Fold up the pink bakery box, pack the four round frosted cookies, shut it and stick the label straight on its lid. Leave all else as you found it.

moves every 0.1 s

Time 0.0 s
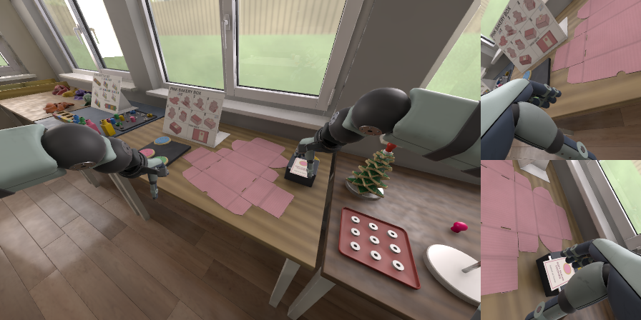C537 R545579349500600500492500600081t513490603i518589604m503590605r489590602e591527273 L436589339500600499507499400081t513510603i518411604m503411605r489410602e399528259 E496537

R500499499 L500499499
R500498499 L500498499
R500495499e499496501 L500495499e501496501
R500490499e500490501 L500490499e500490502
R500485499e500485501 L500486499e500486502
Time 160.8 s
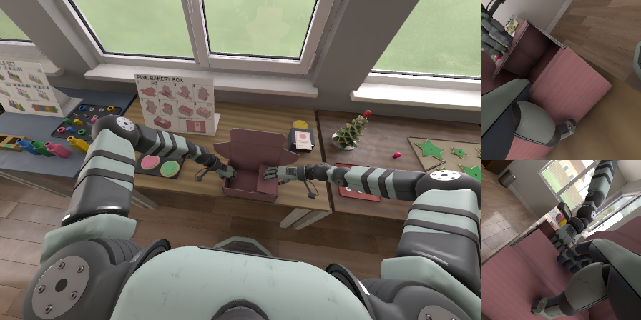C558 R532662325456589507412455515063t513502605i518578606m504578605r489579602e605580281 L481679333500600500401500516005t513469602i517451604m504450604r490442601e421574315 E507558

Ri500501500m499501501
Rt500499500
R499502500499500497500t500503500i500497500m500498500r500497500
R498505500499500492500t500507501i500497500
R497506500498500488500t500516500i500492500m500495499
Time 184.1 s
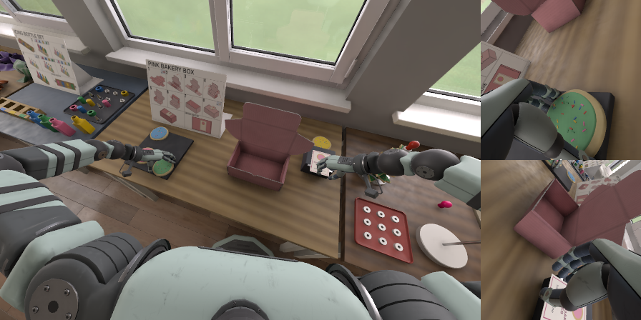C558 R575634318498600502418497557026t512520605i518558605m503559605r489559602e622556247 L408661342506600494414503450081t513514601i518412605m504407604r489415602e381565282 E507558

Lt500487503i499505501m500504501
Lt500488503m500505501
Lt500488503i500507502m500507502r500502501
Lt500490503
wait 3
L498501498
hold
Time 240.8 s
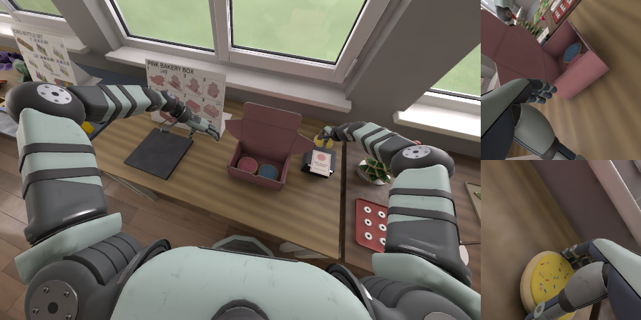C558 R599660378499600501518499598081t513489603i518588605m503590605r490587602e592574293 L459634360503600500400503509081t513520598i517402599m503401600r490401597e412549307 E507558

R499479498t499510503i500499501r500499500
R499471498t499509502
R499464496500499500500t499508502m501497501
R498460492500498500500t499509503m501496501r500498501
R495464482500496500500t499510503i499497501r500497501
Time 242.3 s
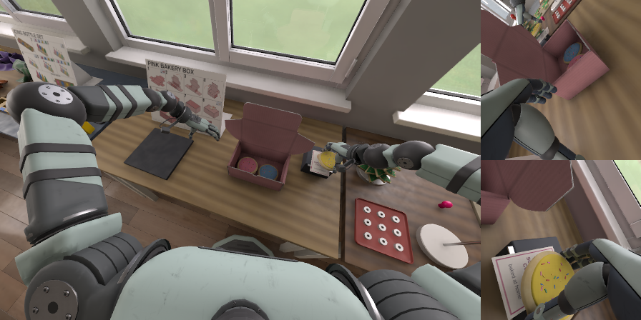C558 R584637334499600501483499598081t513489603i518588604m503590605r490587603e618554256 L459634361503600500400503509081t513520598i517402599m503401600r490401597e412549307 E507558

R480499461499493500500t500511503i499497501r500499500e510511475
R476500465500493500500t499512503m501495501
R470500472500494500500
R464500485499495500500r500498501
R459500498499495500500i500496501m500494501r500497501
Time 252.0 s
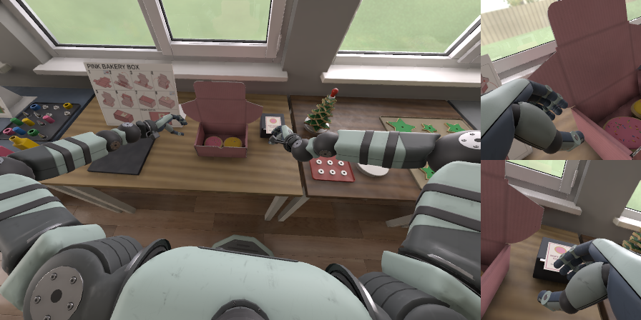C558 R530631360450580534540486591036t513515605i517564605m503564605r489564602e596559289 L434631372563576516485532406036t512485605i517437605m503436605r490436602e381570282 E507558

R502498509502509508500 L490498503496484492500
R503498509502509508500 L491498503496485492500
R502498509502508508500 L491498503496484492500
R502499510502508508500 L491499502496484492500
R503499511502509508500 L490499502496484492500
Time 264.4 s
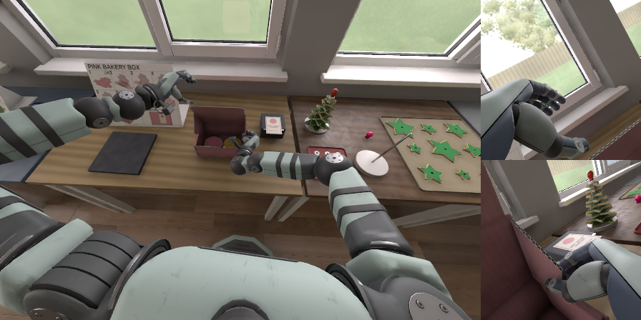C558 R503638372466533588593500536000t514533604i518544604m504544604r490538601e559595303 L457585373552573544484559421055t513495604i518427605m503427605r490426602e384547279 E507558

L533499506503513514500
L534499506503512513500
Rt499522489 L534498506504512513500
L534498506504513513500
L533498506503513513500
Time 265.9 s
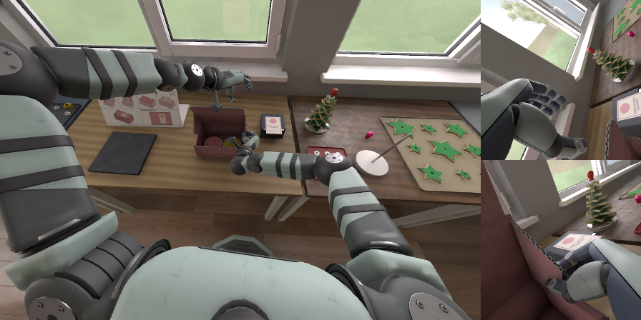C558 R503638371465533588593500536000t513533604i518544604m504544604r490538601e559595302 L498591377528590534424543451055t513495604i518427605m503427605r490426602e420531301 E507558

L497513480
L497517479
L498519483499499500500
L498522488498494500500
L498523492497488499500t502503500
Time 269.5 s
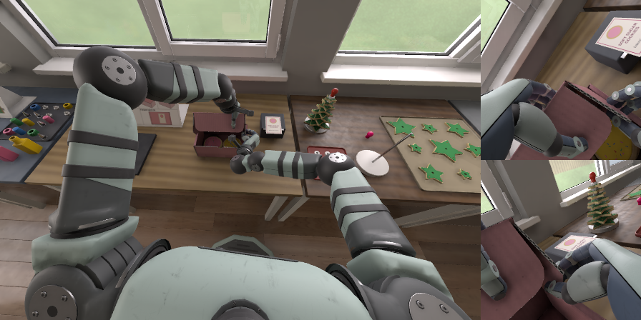C558 R503636371465534587593500538003t512530604i517546605m503546604r490539601e560594302 L492624376499600493484493402053t512493604i518428605m503428605r490432602e447537310 E507558

Rt501491499i500512500m500510500r499512501
Rt500489500i500516500m500512501r499521501 Lt502497500
Rt500492500i500510500m500510501r501520500 Lt501494500i500507500m500504500r500501500
Ri500504501r501511500 Lt501494500r500503500
Rr500503501
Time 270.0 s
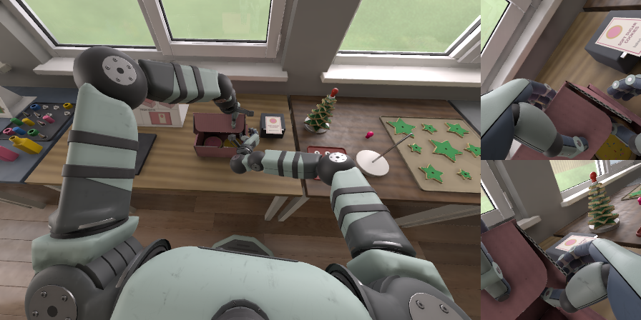C558 R502636371464534587593500538028t512519604i517561605m503559605r490561601e560594302 L492624376499600493484493402051t513493604i518429605m503430605r490433602e447537310 E507558

hold
R500499495 Lr500501500
R502498476r500499500
R507497458500499500500 Lt501493500
R523495462500497500500
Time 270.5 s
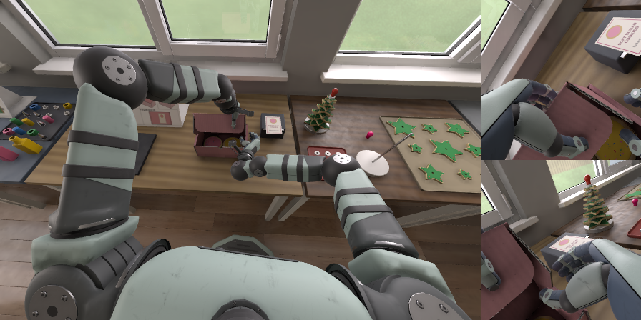C558 R504635362464534587592500538029t513519604i517560606m503560605r489561602e565595301 L492625376499600493484493402051t513494604i518430605m503431605r490434602e447537310 E507558

R540494476500494500500
R550494486500492500500
R552494490501492500500
R549494492500492500500
R545494493500493500500
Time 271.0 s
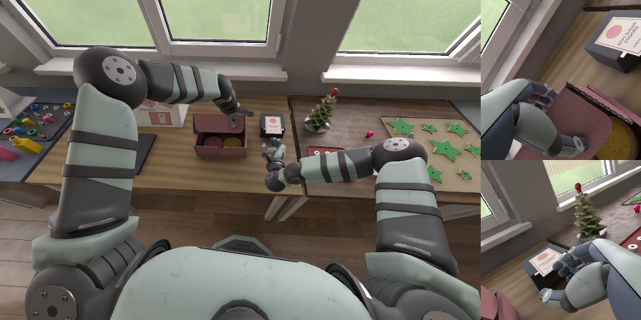C558 R528632353452533581586500551029t513519604i517560606m503560605r489561602e583571298 L491625376499600493484493402050t513493604i518430605m503431605r490434602e446537310 E507558

R534496495500496500500
R517497498
Lt502494500
R501500500
hold
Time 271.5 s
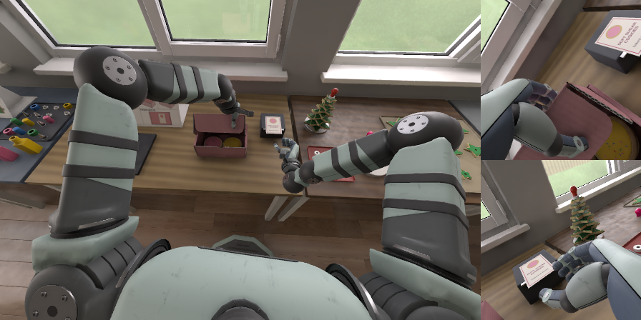C558 R537631352449533579584501554029t513519604i517560606m503560605r489561602e579557299 L492625376499600493484493402050t513493605i518430605m503431605r490434602e447538310 E507558

hold
hold
R498499499
hold
hold
hold
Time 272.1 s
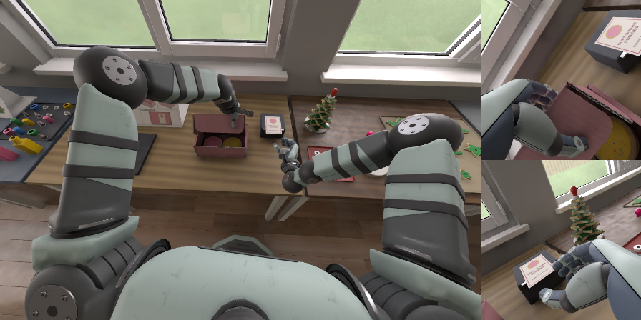C558 R537631352449533579584501554029t513519604i517560606m503560605r489561602e580558298 L492625376499600493484493402050t513493605i518430605m503431605r490434602e447538310 E507558

L500503496502500500500
L500506494506500500500
L499509491509500500500
L499511488512500499500i500503500r500501500
L499512488514500499500t501495500m500501500
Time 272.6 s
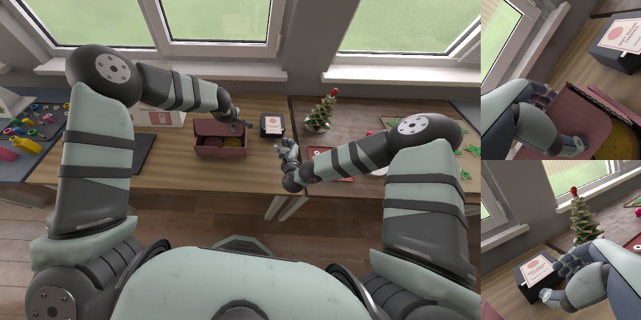C558 R537631352449533579584501554029t513519604i517560606m503560605r489561602e580558299 L491628373500599510483510402050t513493605i518430605m503431605r490434602e445537310 E507558

L499513489514500499500
L500515490514500500500t501496500i500502500
L500515490514500500500
R500500500 L499515491514499499500
L499516492513499499500t501497500
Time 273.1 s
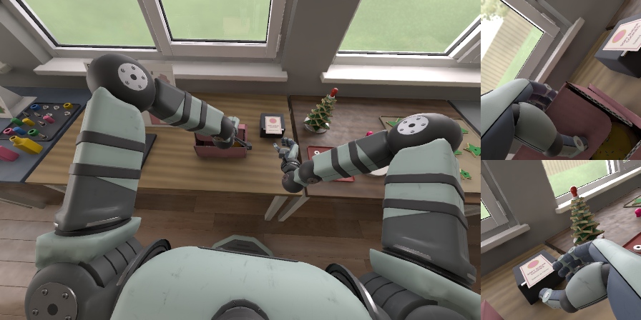C558 R537631353449533579584501554029t513519604i517560606m503560605r489561602e580558299 L491634369501593537484536408050t513493604i518430605m503432605r490435602e448540312 E507558

L499516494514500500500
L500515494512500500500t500498500i500501500m499500500
L500510495504500498500t500499500m500499500
L500504497495501497500t500499500i500499500
L499500498491501497500t500499500r500499500
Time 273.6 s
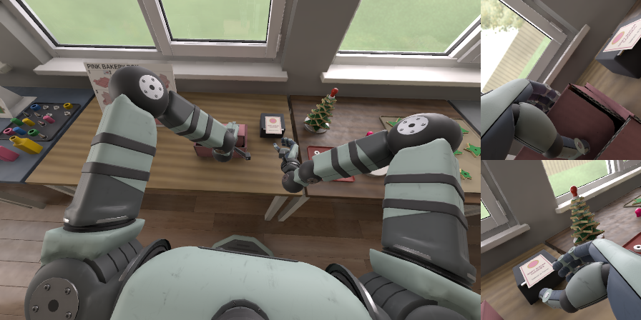C558 R537631353449533579584501554029t513519604i517560606m503560605r489561602e580558299 L491637367504590544484544412055t513497604i518429605m503430605r489434602e452546314 E507558

L499500497489501497500t500499500i500499500m500499500r500499500
L500500495485500499500t500498500r500499500
L500501493482500502500t500499500i500498500m500499500r500497500
L500505492483500502500t500502500i500494500m501494500r500492500
L500509492486500502500t500507500i500491500m501491500r500486500
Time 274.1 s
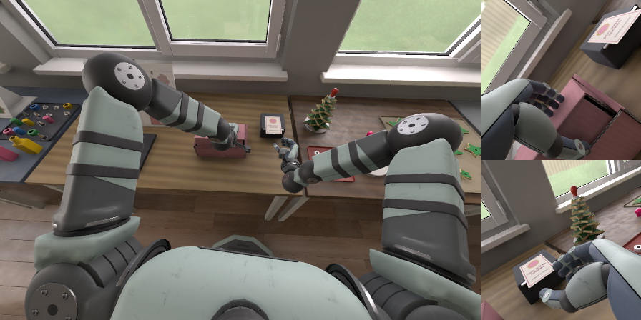C558 R537631352449533579584501554029t513519604i517560606m503560605r489561602e580558298 L491638364503598520484520403064t513499604i518422605m503422605r489427602e447540312 E507558

L500512494489500502500t500505500i500491500m501491500
L500514496491500501500r500494500
L500515498494500501500
L500515499m500499501
L500510499498500500500m500500501
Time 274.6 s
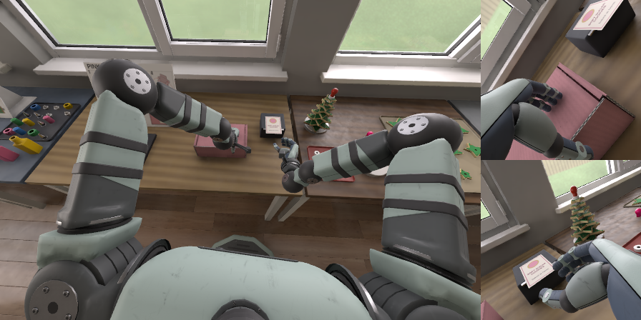C558 R537631353449533579584501554029t513519604i517560606m503560605r489561602e580558299 L491644362501599510484510402075t513503604i518415605m503416604r489418602e448543313 E507558

L499502499i500503500m500500501
L497486499498501500500m500501501
L493469501499502500500m500502501e483480491
L481466504500506500500i500501500m500503500
L467475504499510500500
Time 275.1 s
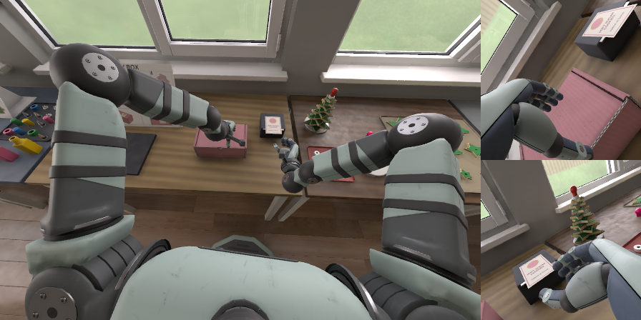C558 R537631352449533579584501554029t513519604i517560606m503560605r489561602e579557298 L485634363501600509477509403072t513503604i517419605m504418605r489418602e440536309 E507558

L458483506499512500500
L456487508500513499500
L457489508500513499500
L457489508500513500500
L457488507500513501500
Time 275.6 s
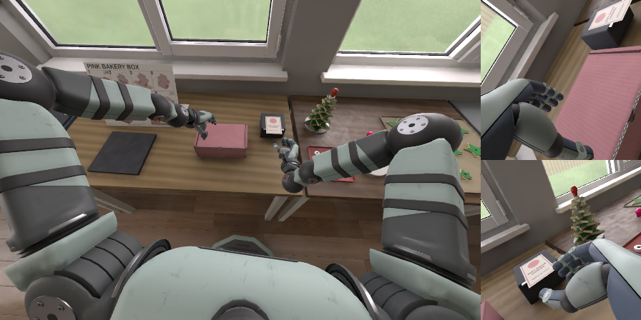C558 R537631352449534579584501554029t513519604i517560606m503560605r489561602e580557298 L462627368504600508455509411072t513503604i517419605m504418605r489418602e415534301 E507558

L460489507500513500500
L476493504500508500500
L492498501
hold
hold
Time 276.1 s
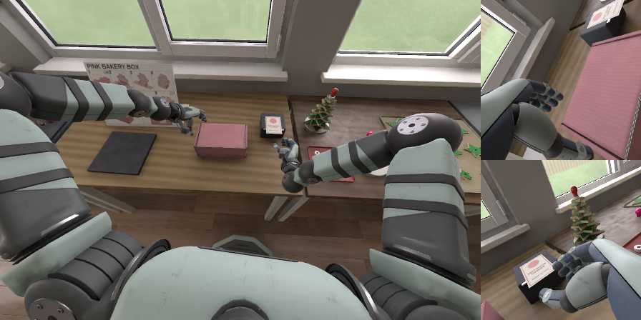C558 R537631352449534579584501554029t513519604i517560606m503560605r489561602e580558298 L453625369505600507447508416072t513503604i517419605m504418605r489418602e407535297 E507558

L501499498
hold
Rt500499500i500501500
Rt500493502i501508502m500505501r500495498
Rt500483501i502519501m501514501r501484488
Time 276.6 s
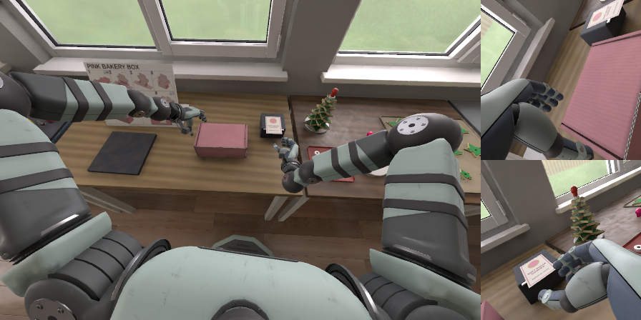C558 R537631352449534579584501554037t512514605i518565607m503563606r489557601e580558298 L453625369505600507447508416072t513503604i517419605m504418605r489418602e408535297 E507558

Rt500476500i502522500m501523501r502475472
Rt500478497i502520497m502524499r502479461
Rt500486497r501491467
Rr500499484
Rr500499494
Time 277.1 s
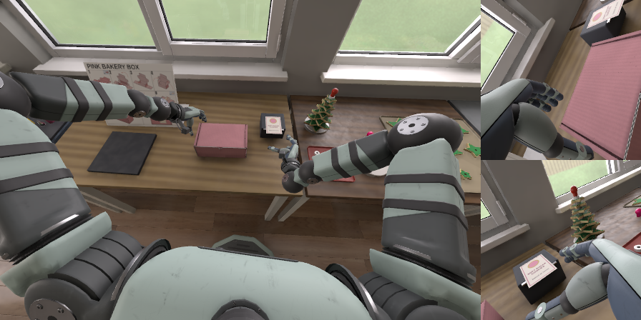C558 R537631352449534579584501554081t512490603i520589604m505589605r491534558e580558298 L453625369505600507447508416072t513503604i517419605m504418605r489418602e408535297 E507558

Rm500501500r500500497
R500500500498500504500t500507501i500497501m500496500
R501501500495502510500t500511501i500493501m500493500
R502502501493503515500t500513501i500490501m500490500
R502503501492502518500t500512500i500490500m500489500
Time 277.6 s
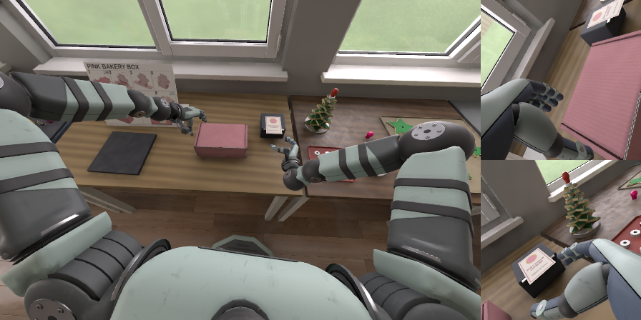C558 R537632353447532579585515551070t512500604i520581606m505582605r491534555e586560296 L453625369505600507447508416072t513503604i517419605m504418605r489418602e408535297 E507558

R501503501493502518500t500511500i500490499m500489500
R501503501493503517500t500511500i500490500m500489500
R501503501492503517500t500507500i500489500m500489500 L500499499
R501503501492503517500t500506500i500490500m500489500
R501502501493503517500i500495500m500495500
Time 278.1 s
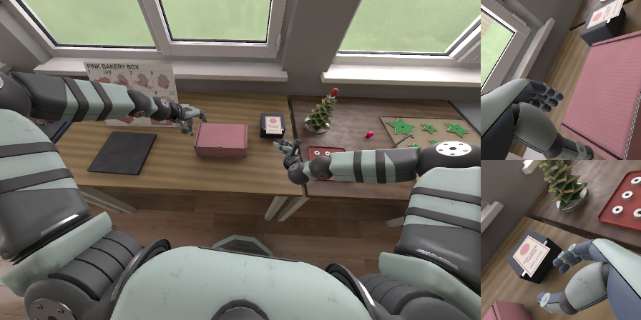C558 R537634354441524578575552541037t512514604i520564605m505564605r491534555e597566290 L453625369505600507447508416072t513503604i517419605m504418605r489418602e407535297 E507558

R500502501493502517500t500503500i500496500m500496500
R500503501493502517500t500501500i500498500
R500503501493503518500t501509499i500495499m500494499r500500499
R501503501492503518500t500501500i500499500m500499500r501500500
R501502501492502517500m500501500
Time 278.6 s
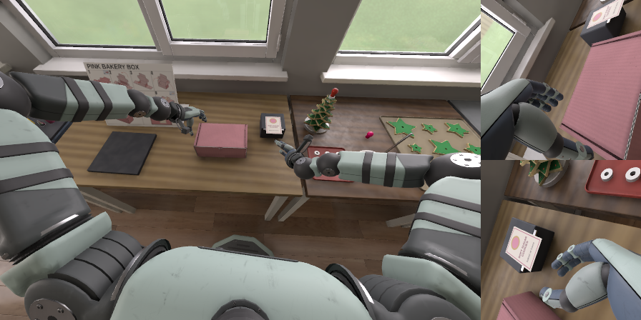C558 R537635355439515578555579528028t513519604i520560605m505559605r492534555e602569285 L453625369505600507447508416072t513503604i517419605m504418605r489418602e407535297 E507558

R500503501493502517500r500500501
R500503501493503517500i500501500
R500503500492503517500
R501502501492503517500
R500503502493502517500
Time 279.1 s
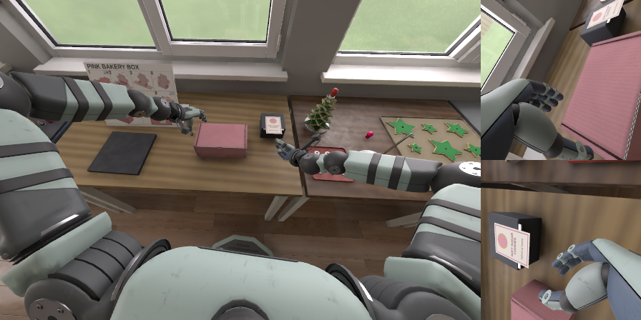C558 R537637357440507580527595513032t512517604i520561605m505561605r492534556e606572282 L453625369505600507447508416072t513503604i517419605m504418605r489418602e407535297 E507558

R500504502493502517500
R500507504493503517500
R500510507493503517500
R501514510494502513500
R501517514497501507500
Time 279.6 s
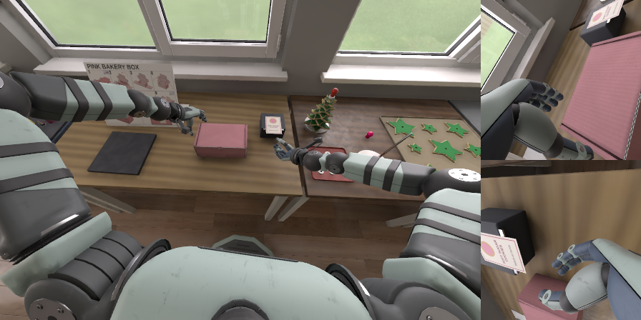C558 R537642360442500582501600501032t512517604i520561605m505561605r492534556e606577281 L453625369505600507447508416072t513503604i517419605m504418605r489418602e407535297 E507558

R500514512
R500507505
R500501500
hold
hold
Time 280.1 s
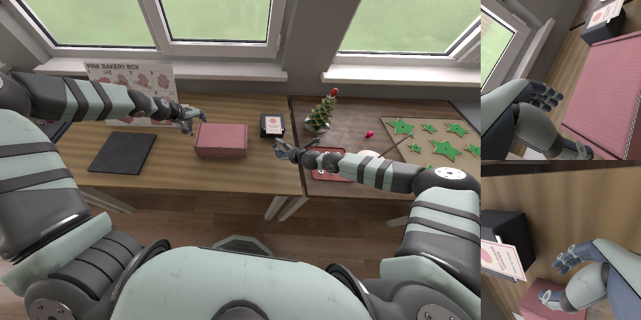C558 R537646364443499582499600500032t512517604i520561605m505561605r492534556e604580283 L453625369505600507447508416072t513503604i517419605m504418605r489418602e407535297 E507558

hold
hold
hold
R501499499
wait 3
R500501508
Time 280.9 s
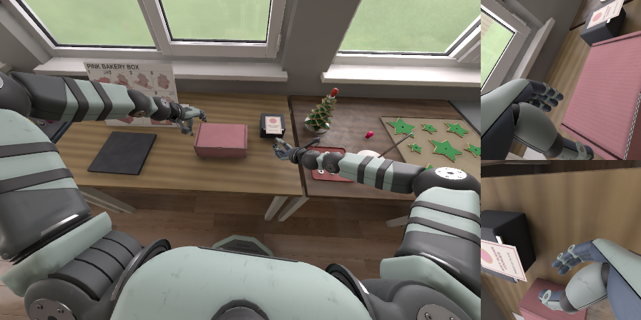C558 R537645364443500582499600500032t512517604i520561605m505561605r492534556e604580283 L453625369505600507447508416072t513503604i517419605m504418605r489418602e407535297 E507558

R501503517
R501504520
R501503520500500499500
R501502519
R501500518
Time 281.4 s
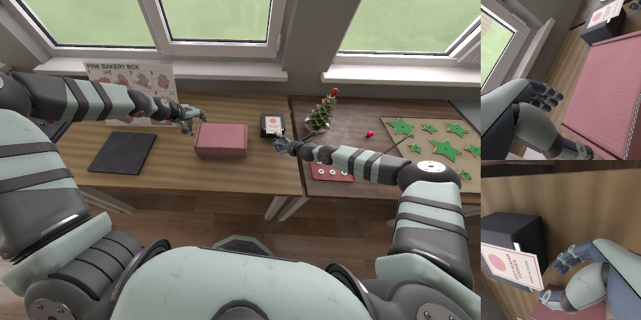C558 R538647374442500582500600500032t512517604i520561605m505561605r492534556e598581288 L453625369505600507447508416072t513503604i517419605m504418605r489418602e407535297 E507558

R501500515
R501499511
R500499505
R500499501500500500500
hold
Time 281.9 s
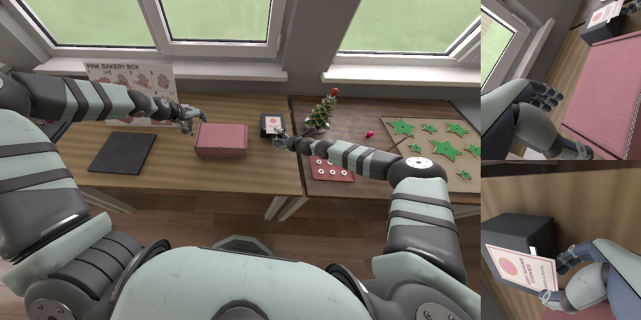C558 R538648379442500582500600500032t512517604i520561605m505561605r492534556e595582290 L453625369505600507447508416072t513503604i517419605m504418605r489418602e407535297 E507558

Rt500502500i500498500m500498500
Rt500505500i500495500m500495500
hold
Rt500504500i500495500m500495500
Rt500504500i500495500m500495500
Ri500495500m500495500
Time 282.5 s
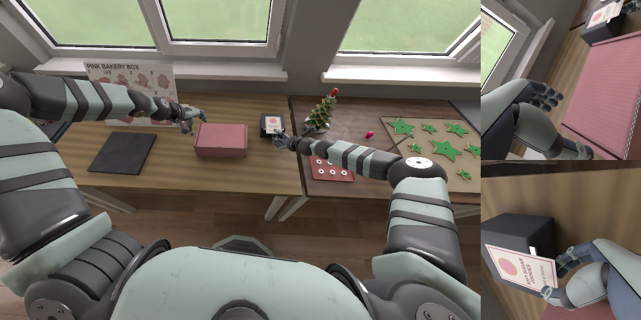C558 R538648379442500582500600500020t513522604i520555605m505555605r492534556e595582290 L453625369505600507447508416072t513503604i517419605m504418605r489418602e407535297 E507558

Rt500504500i500495500m500495500
Rt500504500i500495500m500495500
Rt500504500i500495500m500495500
Rt500504500i500495500m500495500
Rt500504500i500494500m500495500
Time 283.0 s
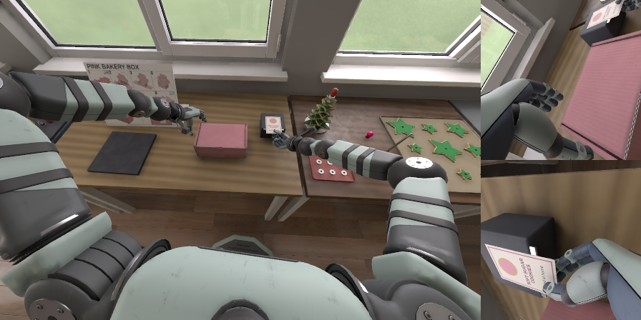C558 R538648379442500582500600500007t513528604i520547606m505547605r492534556e595582290 L453625369505600507447508416072t513503604i517419605m504418605r489418602e407535297 E507558

Rt500504500i500494500m500495500
Rt500504500m500496500
Rt500504500
Rt500501499i499497499m500499499
Rt500505498i499495498m500497498r500500498
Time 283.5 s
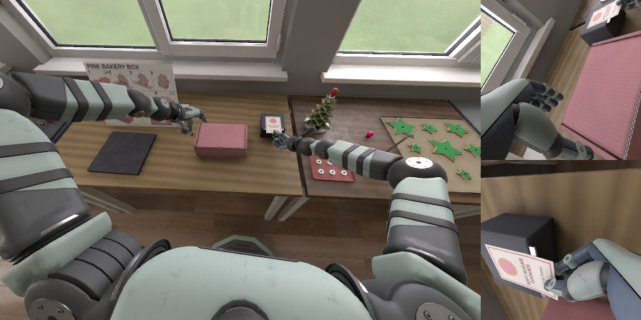C558 R538648379442500582500600500000t513531605i520543606m505542606r492534556e595582290 L453625369505600507447508416072t513503604i517419605m504418605r489418602e407535297 E507558

Rt500507497
Rr500500497
hold
Rm499497499r500500498
Rr500500498
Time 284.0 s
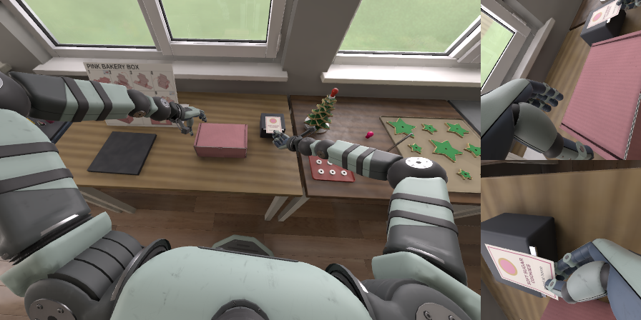C558 R538648379442500582500600500000t513532604i521542605m505541605r492534552e595582290 L453625369505600507447508416072t513503604i517419605m504418605r489418602e407535296 E507558

R501498498r500500498 L500499499500501500500t500497500i500503500m500502500r500501500
R501492496 L501499500500503500500t500493500i500506500m500505500r500505500
R500486494t501506498i498495498r500500498 L502499501500505500500t500490500i500509500m500508500r500508500
R500478491 L504498503500507500500t500489500i500510500m500510500r500510500
R499469492 L505498504499510501500t500489500i500511500m500511500r500511500
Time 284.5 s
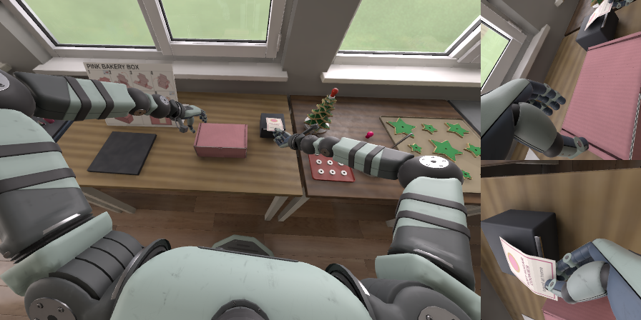C558 R538640377443500582500600500000t513532604i520541605m505541605r492534549e598578289 L454624371505600506439508421051t513492604i517429605m504428605r489427602e408535297 E507558

R495462491499500500500i499497499m500497498r500501499 L507498505498513501500t500488500i500511500m500511500r500511500
R487460490 L507498507498516501500t500496500i500505500m500507500r500510500
R474469487497500500500 L507498508499517501500t500497500i500505500m500505500r500505500
R462482483495500500500 L507498507499516501500t500498500m500504500r500503500
R455491481495500500500 L507498507498516501500i500502500m500501500
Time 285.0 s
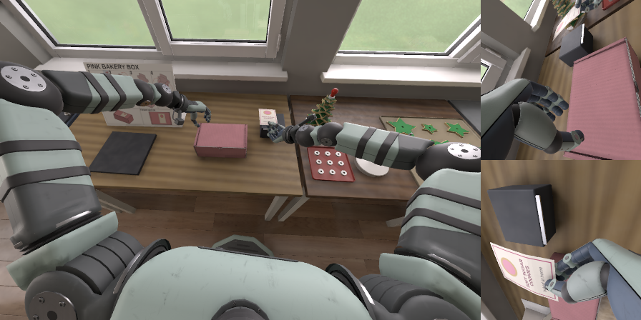C558 R525625370443505582500600495000t513532604i521541605m505541605r492535549e597567289 L458624375504600501419504442032t513484604i517439605m504439605r489438602e413539303 E507558

R454495481495500501500 L507498507498517500500t500489498i500506499m500503499
R455495482495499501500e476496516 L508498508498517500500t500499500i501500500m500501500
R455495482495499500500e472496517 L508498508498516501500t500496500i500503500m500502500
R454496483494500500500e467496518 L508497507499516501500t500504501i500497501m500500501
R453497486493500500500 L508497507499516501500
